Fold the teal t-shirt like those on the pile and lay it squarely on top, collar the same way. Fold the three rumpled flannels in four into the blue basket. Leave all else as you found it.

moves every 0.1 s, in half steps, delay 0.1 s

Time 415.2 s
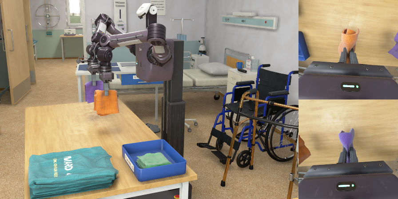C516 R412618747500600500465500594010e421524819 L438618687500600500465500594009e508532665

hold
hold
hold
hold
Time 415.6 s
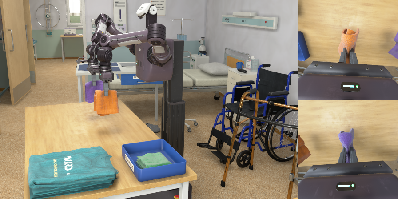C516 R412618747500600500465500594010e421524819 L438618687500600500465500594009e508532665

B500503500
B499507500
B498512500
B497516500
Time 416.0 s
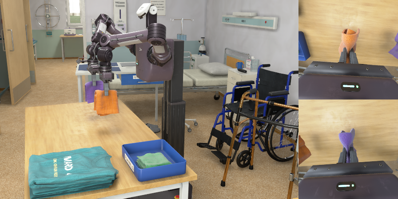C516 R413618746500600500465500594010e422524818 L439618685500600500465500594009e509532664

B496521500
B496525500
B495529500
B494533501
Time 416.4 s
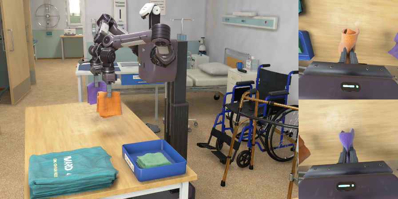C516 R418618737500600500465500594010e426524810 L444618676500600500465500594009e514532656

B493537501
B493541500
B493544500
B492548500
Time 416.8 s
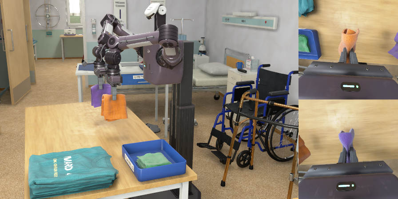C516 R427618722500600500465500594010e434524796 L453618662500600500465500594009e522532642

B492550500
B491553500
B490555501
B490557501
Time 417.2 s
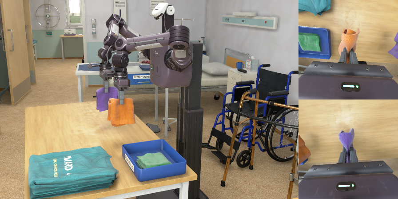C516 R438618701500600500465500594010e445524776 L464618641500600500465500594009e533532623

B490559500
B490560500
B490561500
B490561501
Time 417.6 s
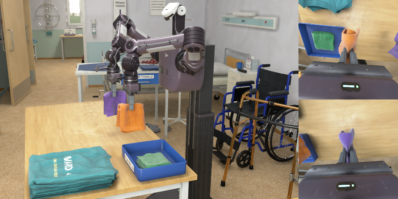C516 R452618678500600500465500594010e459524753 L478618618500600500465500594009e546532600

B489562501
B489562501
B489561500
B490560500
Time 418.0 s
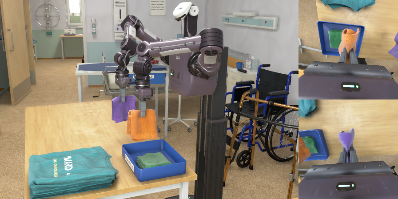C516 R466618654500600500465500594010e473524729 L492618594500600500465500594009e561532576

B490559500
B490558500
B490556500
B491554501
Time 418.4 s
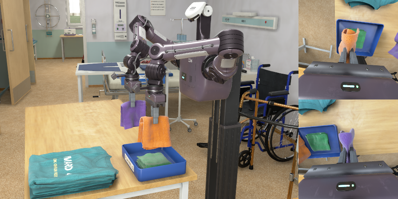C516 R479618631500600500465500594010e486524706 L506618571500600500465500594009e574532553

B492551501
B492548500
B492545500
B493542500
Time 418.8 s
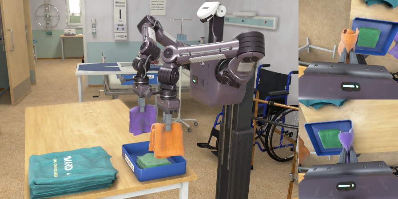C516 R491618611500600500465500594010e498524686 L517618551500600500465500593009e586532533

B494538500
B494535500
B494531500
B495526500
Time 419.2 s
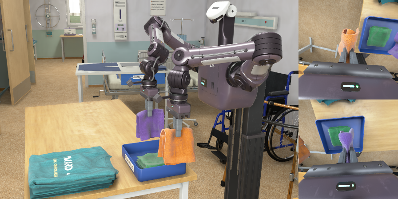C516 R499618596500600500465500594010e506524671 L526618536500600500465500593009e595532517

B496522501
B497518501
B498513500
B499508499
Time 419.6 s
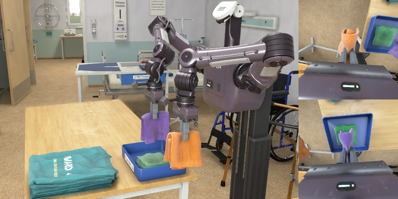C516 R504618588500600500465500594010e512524662 L531618528500600500464500593009e600532509

hold
hold
hold
hold
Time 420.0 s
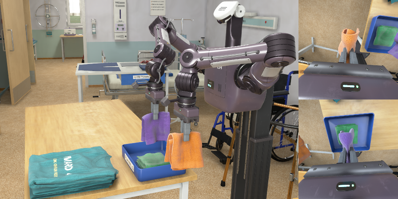C516 R504618588500600500465500594010e513524660 L531618528500600500465500593009e601532507

hold
hold
hold
hold
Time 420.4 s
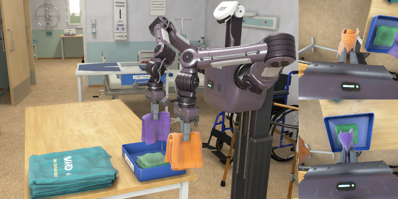C516 R504618587500600500465500594010e513524660 L531618527500600500464500593009e601532507

hold
hold
hold
hold
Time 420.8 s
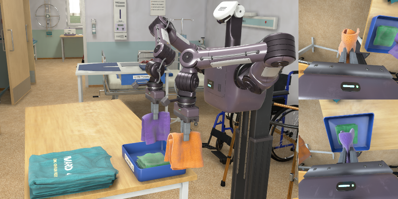C516 R504618587500600500465500594010e513524660 L531618527500600500464500593009e601532507

hold
hold
hold
hold
R504504495497500500500
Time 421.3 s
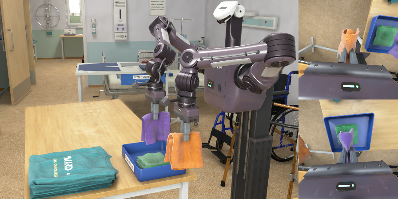C516 R504618587500600500465500594010e513524660 L531618527500600500464500593009e601532507

R506512489496500499500
R506520482492498497500
R507528478490498497500
R507530478487500497500
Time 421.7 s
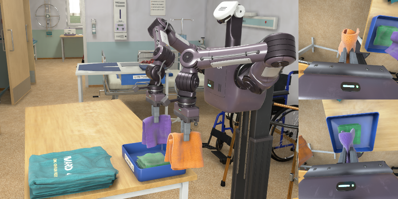C516 R505621584502600496465504594010e511526659 L531618527500600500465500593009e601532507

R506532479488500496500
R505532481488500496500
R506534482488500496500
R505534487485500496500
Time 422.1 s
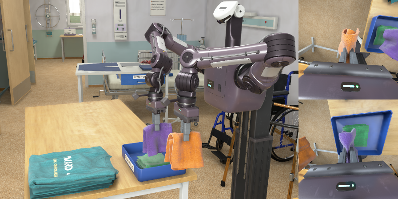C516 R506629579504599488465513593010e508532658 L531618527500600500464500593009e601532507

R505536491484500495500
R504536495484500495500
R503536500484500495500
R501534506485500493500
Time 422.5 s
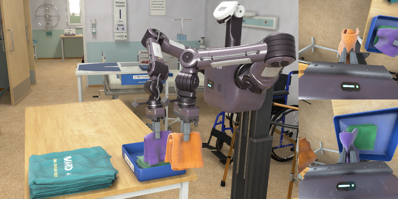C516 R507637576508597478466523591010e503539661 L531618527500600500464500593009e601532507

R497532513485500493500
R494524523485500496500e488520539
R491518531488500496500
R490514533490500497500
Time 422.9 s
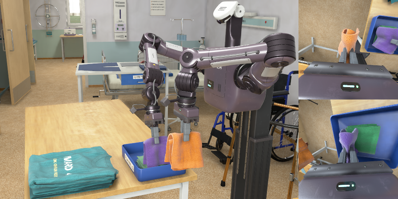C516 R506644579511594468467534588010e500545669 L531618527500600500465500593009e601532507

R490516533488500496500
R490518533488500496500
R490518533488500496500
R491518531488500496500
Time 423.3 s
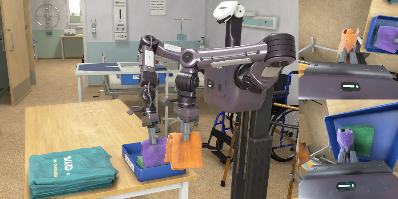C516 R503648586514591461468541585010e498548679 L531618527500600500465500593009e601532507

R492520529487500495500
R493524528487500495500
R492524527487500495500
R493526525485500496500
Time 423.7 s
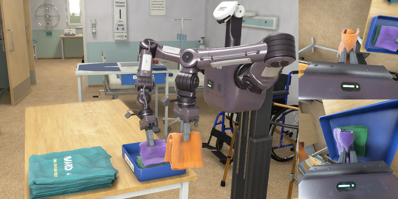C516 R501653592517587453470550581010e498554689 L531618527500600500464500593009e601532507

R494526523485500496500e504546541
R494528523485500493500e505548539
R493526522485500493500e506536535
R496522518487500497500e506530525
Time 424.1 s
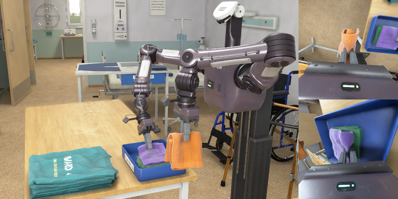C516 R499659597521581445472559576010e499562698 L531618527500600500464500593009e601532507

R499518512490500497500e504530521
R499510507e503524512
R500504503496500499500e501518508
Re499510504
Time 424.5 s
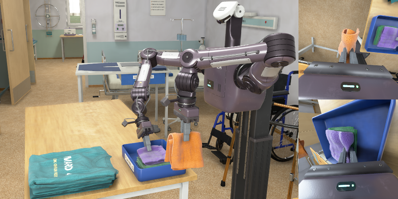C516 R498663599522577440473564572010e500568703 L531618528500600500464500593009e601533507

hold
hold
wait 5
R503498500500500500526
hold
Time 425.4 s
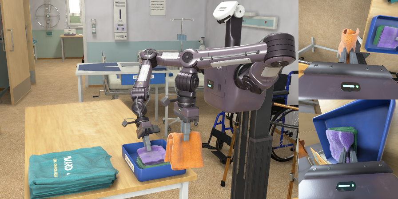C516 R498663599522577440473564572010e500569704 L531618528500600500465500593009e601532507

hold
hold
hold
hold
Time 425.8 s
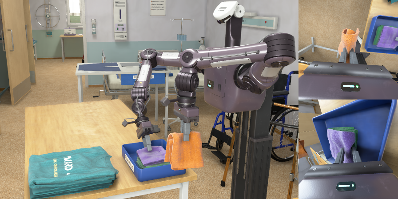C516 R498663599522577440473564572032e500569704 L531618528500600500465500593009e601532507

hold
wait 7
R499494507
R496484515
R493470522504500501500
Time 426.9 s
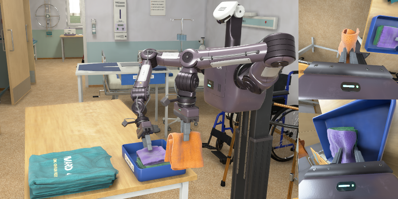C516 R498662599522577440473564572036e500568704 L531618527500600500464500593009e601532507

R491456531510500503500
R490448535513500505500
R489448537515500507500
R488452541519500508500
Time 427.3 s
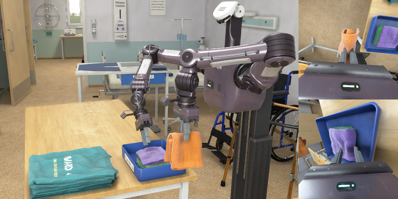C516 R496654606520581444472559576036e503562709 L531618528500600500465500593009e601532507

R486456547524500509500
R486458550524498509500
R485460552522500507500e510458497
R485464554522500507500
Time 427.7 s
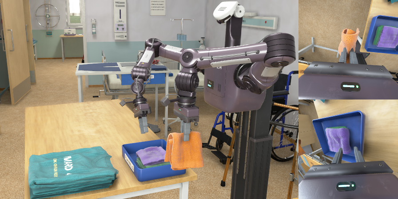C516 R493644615515590458469544584036e505554712 L531618528500600500464500593009e601532507

R484466559522500507500
R486470560521500506500
R485472562519500508500
R485476562518498506500
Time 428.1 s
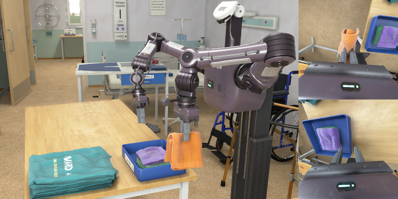C516 R489636628510596473467529590036e509546714 L531618528500600500464500593009e601532507

R485478562518498506500
R483478563516500505500
R483478563516500505500
R485480564515500507500
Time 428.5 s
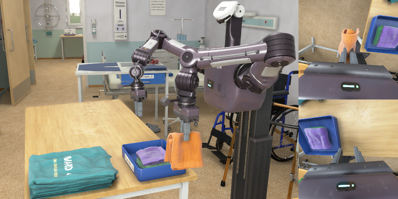C516 R485631642505599486465515593036e512543717 L531618528500600500464500593009e601532507

R485482564515500507500
R488484557512500504500
R490486545510500503500
R493492532
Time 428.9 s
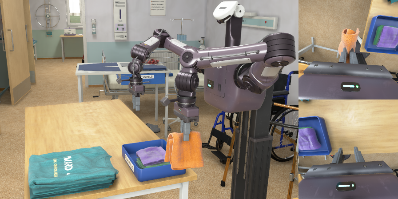C516 R481627655501600496465504594036e516542721 L531618528500600500464500593009e601532507

R498496516504500501500
R501498506
R502498501
hold
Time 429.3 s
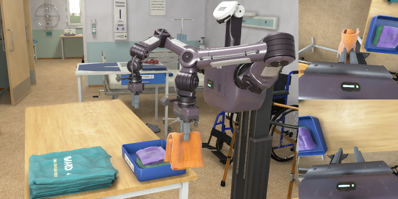C516 R480626660500600500465500594036e517542722 L531618528500600500464500593009e601532507

hold
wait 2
L496498515
L488500531
R502498501 L480500548
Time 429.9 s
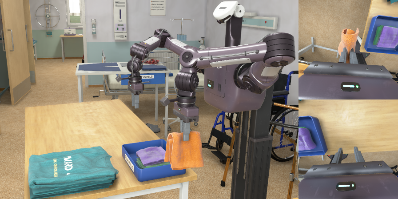C516 R480626659500600500465500594036e517542722 L531617529500600500464500593009e600532507

L473498563
L473498567
L473500567
L473500567e447484532
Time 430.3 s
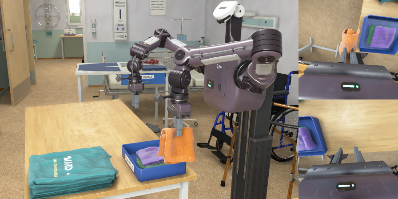C516 R480626660500600500465500594036e517542722 L525618541500600499465501593009e591529511

L473500567e446484536
L474500566
L473500567502502501500
L474500566
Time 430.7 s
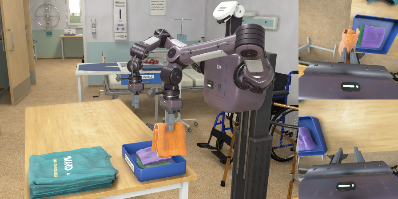C516 R480626660500600500465500594036e517542722 L518618556500600499464500593009e580526518

L472500565
L471500566502502501500
L473502567504502501500e455500541
L474502566506502502500
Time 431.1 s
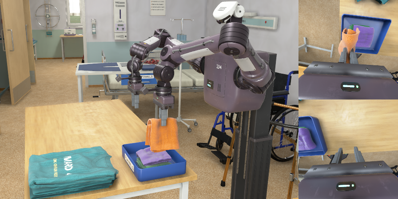C516 R480626660500600500465500594036e517542722 L512618571500600500465500594009e569526526

L474502566
L474502566505500504500
L474506566508500503500
L475510567510502503500
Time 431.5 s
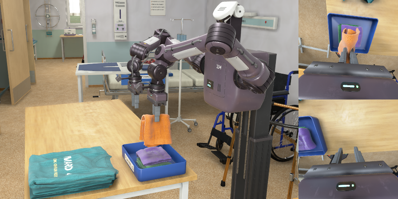C516 R480626660500600500465500594036e517542722 L505619586499600503465496594009e560527535

L478514564513502505500
L482518549513500505500
L487520533513500505500e486518502
L496514518509500505500e492512497
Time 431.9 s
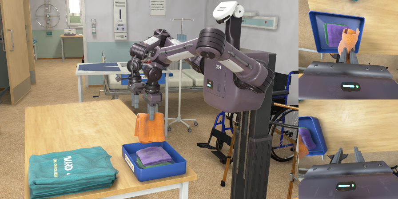C516 R480626660500600500465500594036e517542722 L499623600496599511466488593009e553531540

L502508507505500504500e497510495
L503502500503500502500
L501500498
hold
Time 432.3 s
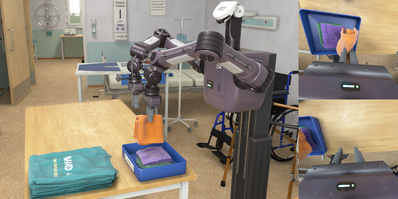C516 R480626660500600500465500594036e517542722 L498625602494599516466483592009e553533539

L503498500
hold
hold
L504498495
hold
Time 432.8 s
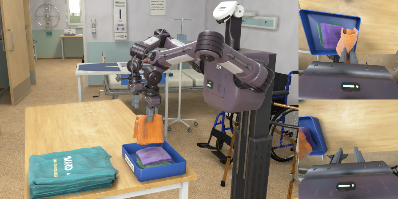C516 R480626660500600500465500594036e517542722 L498625602494599516466483592009e553533539

hold
hold
hold
hold
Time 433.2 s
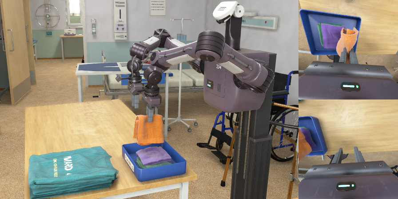C516 R480626660500600500465500594036e517542722 L498625602494599516466483592009e553533538

L504506498504500501500
L504516498509500502500
L504526498512500504500
L504534495515500507500
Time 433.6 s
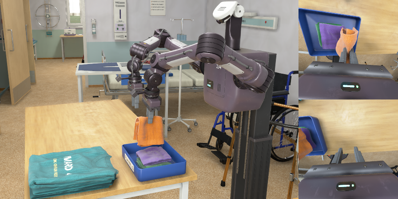C516 R480626660500600500465500594036e517542722 L498628602493598519466479592009e553535536

L507532488517500508500
L510528480516500505500
L513524474515500504500
L514520473513500505500
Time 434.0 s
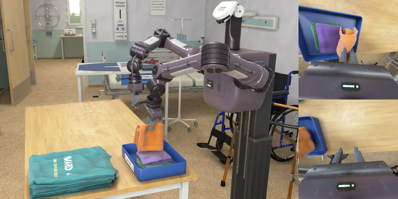C516 R480626660500600500465500594036e517542722 L500635599489595530467468589009e556542527

L515518471513500505500
L513518470515500507500
L513518470515500507500
L513518470515500507500e534522466
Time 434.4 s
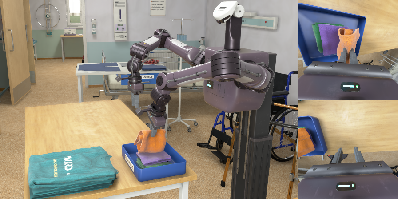C516 R480626660500600500465500594036e517542722 L502639592485590540468457585009e563547517

L512520471516500505500
L513520474516500505500
L513522474518500506500
L511524476518500506500
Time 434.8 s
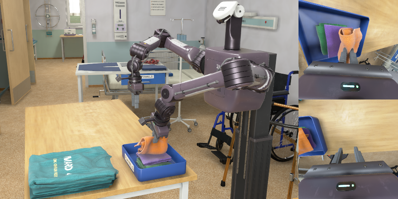C516 R480626660500600500465500594036e517542722 L504644586481585550470447579009e571553510

L510524477519500508500
L510526477519500508500
L510526480519500508500
L509526482519500508500
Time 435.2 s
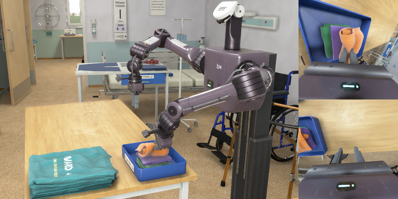C516 R480626660500600500465500594036e517542722 L506650581477576561473435571009e579560504

L509528482519500508500
L509528482518500506500
L507522485515500507500e516534492
L506514492513500505500e512532494
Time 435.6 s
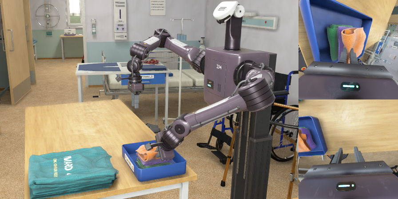C516 R480626660500600500465500594036e517542722 L508656577474566571477425562009e585567501

L504508495e504520498
L503504500503500502500
hold
hold
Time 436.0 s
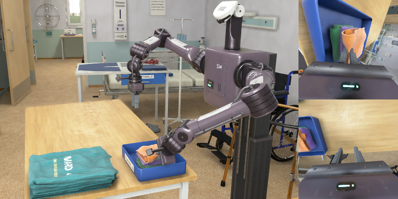C516 R480626660500600500465500594036e517542722 L508658576473562574479421558009e587572500

hold
hold
hold
L500498503
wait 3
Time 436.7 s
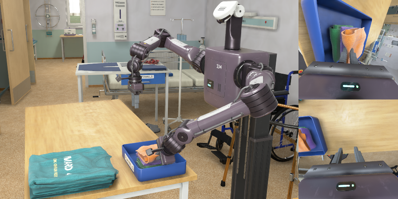C516 R480626660500600500465500594036e517542722 L508658577472562574479421558009e587572500

L503500500500500500524
hold
L502498501
hold
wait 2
